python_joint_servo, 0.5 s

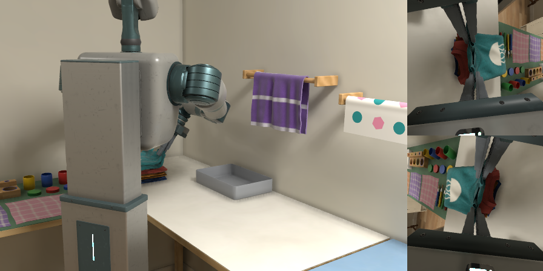R joints 70 -11 -73 40 94 -87 -14, 608 204 121, -39 36 -85, 77 -38 -52, 6. L joints 80 21 -96 43 97 -107 -92, 659 301 121, -52 10 -85, -76 39 52, 6. Torso joints 748. Base. Camera -1204 -795 631, 90 39 -20, 40 -92 1
right.servo_j([1.224, -0.197, -1.278, 0.702, 1.637, -1.523, -0.236])
right.gripper.move(0.006)
left.servo_j([1.389, 0.372, -1.683, 0.750, 1.688, -1.873, -1.614])
left.gripper.move(0.006)
torso.move(0.748)
base.move(0.000, 0.000, 0.000)

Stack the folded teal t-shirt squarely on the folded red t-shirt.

right.servo_j([1.228, -0.219, -1.264, 0.607, 1.650, -1.540, -0.297])
right.gripper.move(0.004)
left.servo_j([1.381, 0.317, -1.691, 0.647, 1.672, -1.882, -1.662])
left.gripper.move(0.004)
base.move(0.000, 0.000, 0.001)
